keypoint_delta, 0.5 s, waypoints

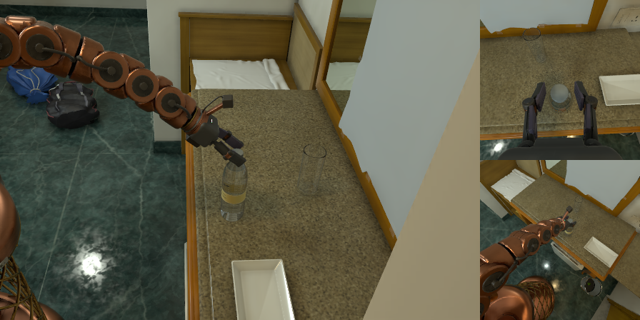R 43 672 872, 76 64 6, 8 0 -100, 52. Camera 889, 4 62 78, 100 -7 0

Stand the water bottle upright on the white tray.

R501501500503499460496499540
